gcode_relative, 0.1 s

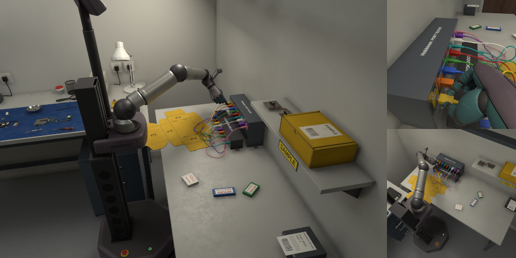R 674 263 978, 59 -11 -80, -12 -99 4, 3, tips 14 35 123, 15 60 126, 6 45 63, -10 43 56, -22 42 51. Base. Camera 205 -1341 1819, 13 84 -53, 98 -17 -4

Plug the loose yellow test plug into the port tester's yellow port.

G91 G1 X0.4 Y-0.1 Z0.9 A0.0 B2.8 C-0.1 S0.0
